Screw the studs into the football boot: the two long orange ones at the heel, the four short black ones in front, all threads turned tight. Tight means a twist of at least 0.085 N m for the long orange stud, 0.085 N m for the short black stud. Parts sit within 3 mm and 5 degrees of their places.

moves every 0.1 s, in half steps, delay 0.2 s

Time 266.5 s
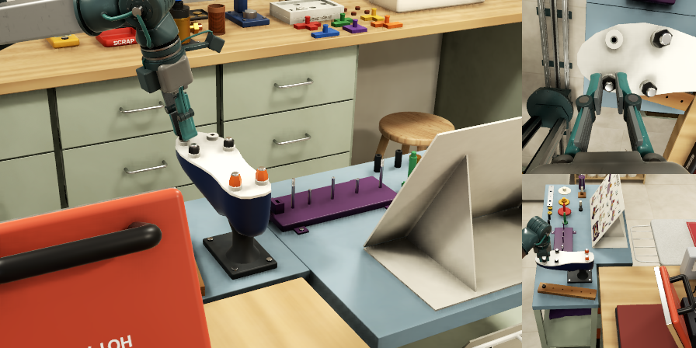C526 R464626550522597509540499408015e428576552

R500500498500644498500
R500500498500644498500
R500500498500642498500
R500500498500642498500
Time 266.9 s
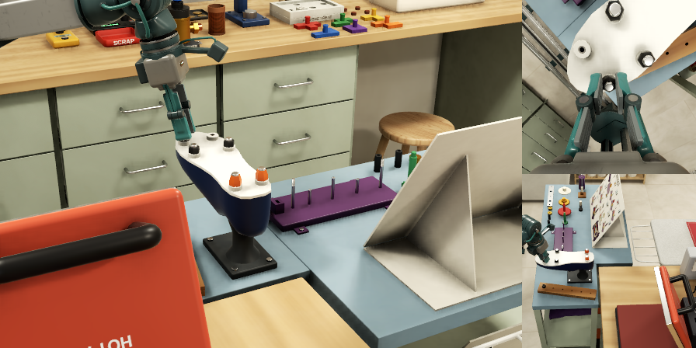C526 R464626550522597491465499406015e429576561

R500500498500644498500
R500500498500644500500
R498500500500644500500
R498500500498644500500
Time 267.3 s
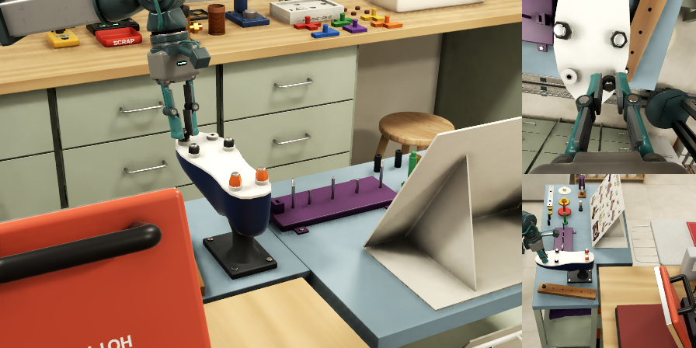C526 R464626550510597478410499456015e436576566

R498500500498644498500
R498500500498644498500
R498500500498644498500
R500500500498644500500
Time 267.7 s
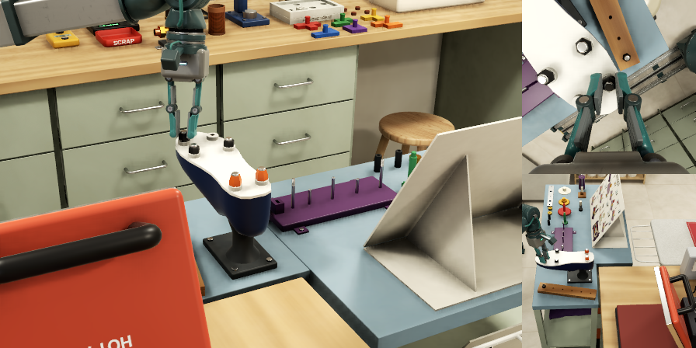C526 R464626549492597477405499531015e446576566

R500500500498636500500
R500500500498600500500
R500500500498558500500
hold
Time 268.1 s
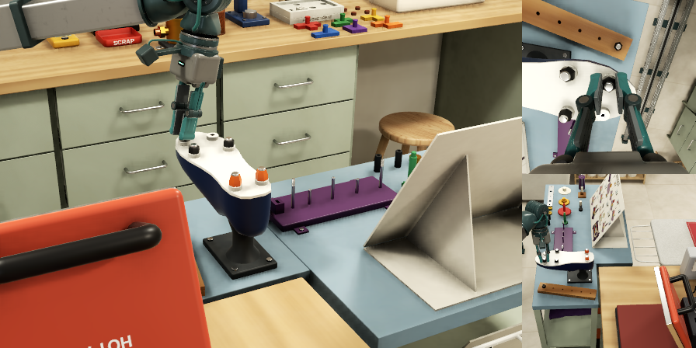C526 R464626550478597489452499588015e453576560

hold
hold
hold
R500500500500502500510
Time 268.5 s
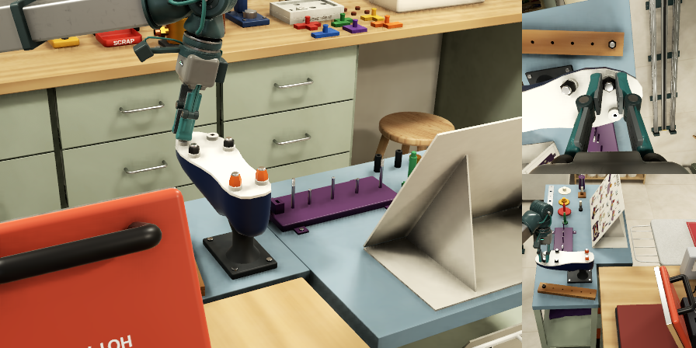C526 R464626550477597492468500595015e453576559

hold
hold
hold
hold
hold
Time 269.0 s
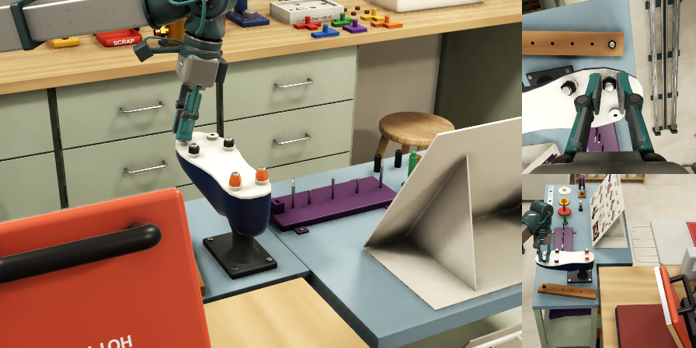C526 R464626550477597493468500595025e453576559

R500500500500494498500
R500500500500472498500
R500500502500442498500
R498500502502406496500
R498500502506376494500
